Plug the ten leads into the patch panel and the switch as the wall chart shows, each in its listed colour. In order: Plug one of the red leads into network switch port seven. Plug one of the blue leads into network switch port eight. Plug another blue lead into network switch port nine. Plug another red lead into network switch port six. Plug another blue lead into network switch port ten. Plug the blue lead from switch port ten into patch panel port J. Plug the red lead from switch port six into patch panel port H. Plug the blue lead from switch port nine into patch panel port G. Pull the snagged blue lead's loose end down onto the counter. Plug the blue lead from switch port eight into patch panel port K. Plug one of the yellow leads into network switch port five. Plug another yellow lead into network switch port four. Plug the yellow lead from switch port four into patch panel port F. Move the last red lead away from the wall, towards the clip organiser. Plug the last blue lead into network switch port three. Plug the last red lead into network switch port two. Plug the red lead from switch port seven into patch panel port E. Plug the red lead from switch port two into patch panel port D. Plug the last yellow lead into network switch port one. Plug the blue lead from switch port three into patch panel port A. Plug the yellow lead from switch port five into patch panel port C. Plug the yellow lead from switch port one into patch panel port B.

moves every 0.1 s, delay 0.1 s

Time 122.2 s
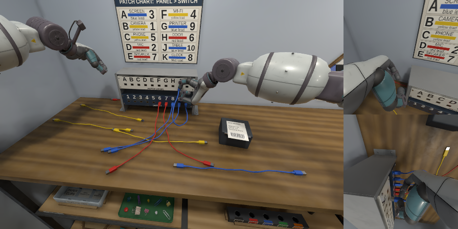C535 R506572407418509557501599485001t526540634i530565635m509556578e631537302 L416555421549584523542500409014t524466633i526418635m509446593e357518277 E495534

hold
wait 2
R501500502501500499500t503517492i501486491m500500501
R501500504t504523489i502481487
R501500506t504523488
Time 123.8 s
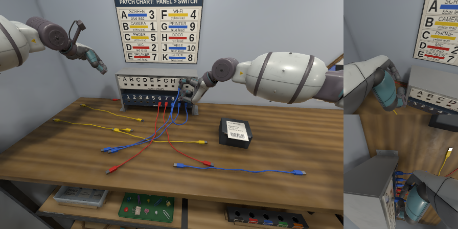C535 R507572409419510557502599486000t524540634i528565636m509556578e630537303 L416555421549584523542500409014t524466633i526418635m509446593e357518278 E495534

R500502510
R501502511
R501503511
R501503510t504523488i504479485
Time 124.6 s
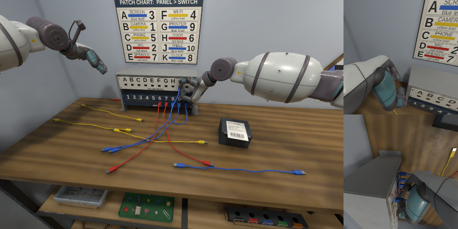C534 R507572413419509558503599488000t522541633i528566636m509556578e629537305 L416555421549584523542500409014t524466633i526418635m509446593e357518278 E495534

R500501503t503512495i502488493
R500500501t501500500i500499500
R500500500t500499500i500501500
R499499499
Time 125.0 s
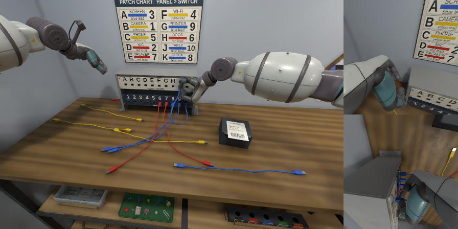C535 R508572412419510558503599487001t521540633i528566636m509556578e629537304 L416555421549584523542500409014t524466633i526418635m509446593e357518278 E495534

R499498494499501501500t500499500i500501500
R498498488497502502500i500501500e503494497
R498497484496503503500t501495500i500505499m500500501
R498496485496503503500t502494500i499512499m500499506
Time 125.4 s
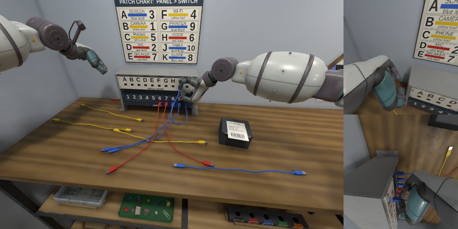C535 R507572409420510560501599485003t521538633i528568637m509556578e630537303 L416556421549584523542500409014t524466633i526418635m509446593e357518278 E495534

R499499490498502502500t502496500i499510499m500500507
Rt502500500i499506500m500500507
Rt501503500i499501500m500500507
Rm500499506
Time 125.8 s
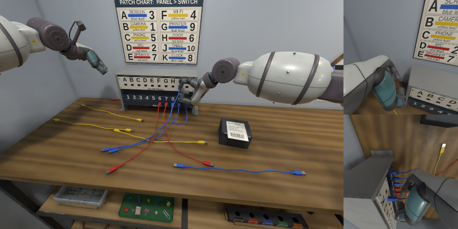C535 R507571406422509562498598482012t524534633i527578636m509555586e632536301 L416556421549584523542500409014t524466633i526418635m509446593e357518278 E495534

Rt500499500i499503500m500499505
R500499499i499504500
Rm500500502
R500500499
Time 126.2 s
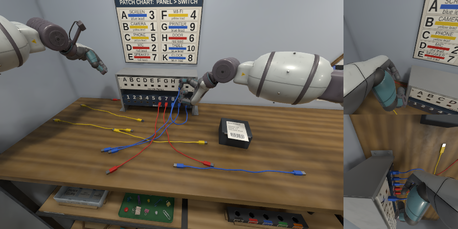C535 R507571406422509561498598482013t524534633i526582636m509554592e632536301 L416556421549584523542500409014t524466633i526418635m509446593e357518278 E495534

R501500498
R503499492
R507496485
R511490475
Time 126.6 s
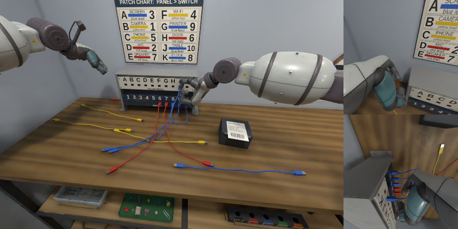C535 R508571404422509561498598482014t524534633i526582636m509554593e633535300 L416556421549584523542500409014t524466633i526418635m509446593e357518277 E495534

R513482468
R508468468e517484481
R502458474499498499500
R493461477499492495500
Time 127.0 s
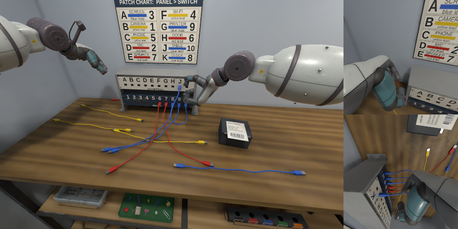C535 R511562392422509562498598483014t524534633i526582636m509554593e640533293 L416556421549584523542500409014t524466633i526418635m509446593e356518278 E495534

R487475479499487491500
R483490482500484489500
R483500484501483489500
R483506485501482489500
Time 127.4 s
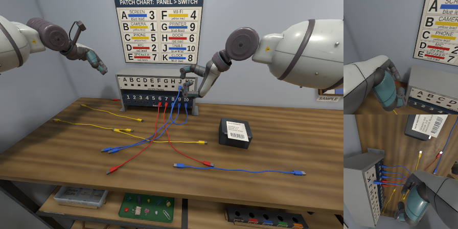C535 R506554383414519547513598483014t524534633i526582636m509554593e639527294 L416556421549584523542500409014t524466633i526418635m509446593e357518278 E495534

R483506484501483489500
R483505484502483489500e484491513
R483505484503483490500e484489512
R483506485504483490500e484491512
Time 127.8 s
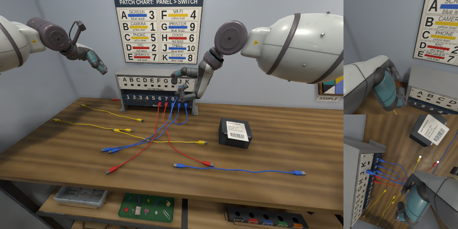C535 R500556376409532527531595491014t524534633i526582636m509554593e633524299 L416556421549584523542500409014t524466633i526418635m509446593e357518278 E495534

R483507485505484490500
R483507485505484490500
R482506484505483490500
R482506484506483490500
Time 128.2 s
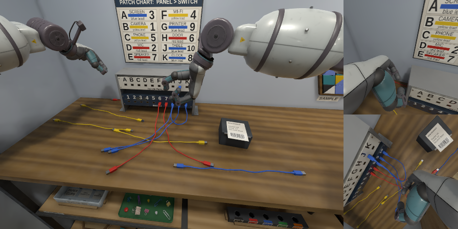C535 R493560368410544508544590506014t524534633i526582636m509554593e627521303 L416556421549584523542500409014t524466633i526418635m509446593e357518278 E495534

R482506484507484491500
R482506484507484492500
R482506483508484492500
R482506483508483492500e485491508
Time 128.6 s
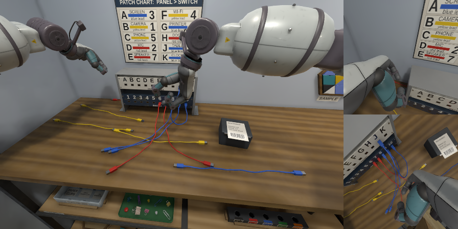C535 R486563361416555493551582526014t524534633i526582636m509554593e620519308 L416556421549584523542500409014t524466633i526418635m509446593e357518278 E495534

R482507483509483493500e486491507
R482507483509484494500
R482506483509484494500
R482507483509484495500
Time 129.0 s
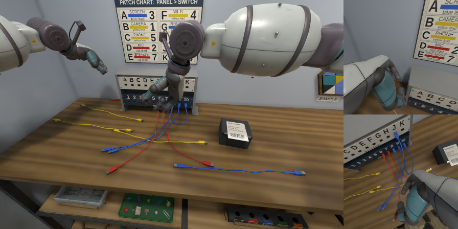C535 R479566354425564482550572548014t524534633i526582636m509554593e614516311 L416556421549584523542500409014t524466633i526418635m509446593e357518278 E495534

R482507483510484495500
R482508483510484496500
R483507483511484497500
R484510483511483497500e490496504
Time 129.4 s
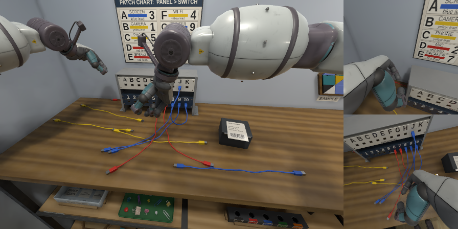C535 R472569347435572475542561568014t524534633i526582636m509554593e608515314 L416556421549584523542500409014t524466633i526418635m509446593e357518278 E495534

R484512484511483498500
R485514486511484499500
R487517487511484499500
R487518486511484500500
